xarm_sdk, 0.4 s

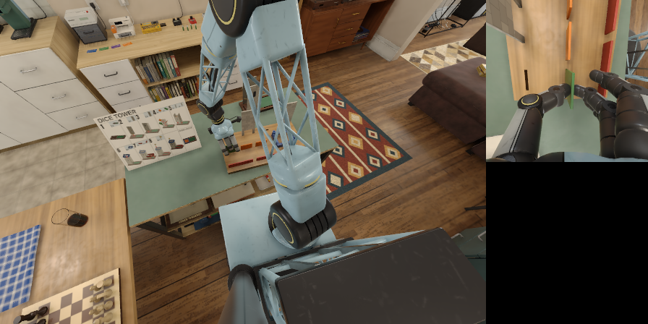R 533 119 94, -11 -22 -97, -99 0 11, 0, tips 0 -4 174, 30 49 178, 0 18 175, -30 48 178. Camera -4 187 844, 48 -12 -87, -25 -97 0
arm.set_servo_cartesian([532.9, 119.4, 94.5, 173.5, -12.5, -88.6])
arm.set_gripper_position(0)
arm.move_thumb(0.0, -3.9, 173.5)
arm.move_index(30.3, 48.7, 177.9)
arm.move_middle(0.0, 18.2, 174.6)
arm.move_ring(-30.3, 48.4, 177.9)

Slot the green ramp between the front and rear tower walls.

arm.set_servo_cartesian([533.1, 119.4, 116.4, 173.4, -12.5, -88.6])
arm.move_thumb(0.0, 14.9, 162.7)
arm.move_index(30.3, 48.9, 177.6)
arm.move_middle(0.0, -2.8, 165.9)
arm.move_ring(-30.3, 48.5, 177.8)
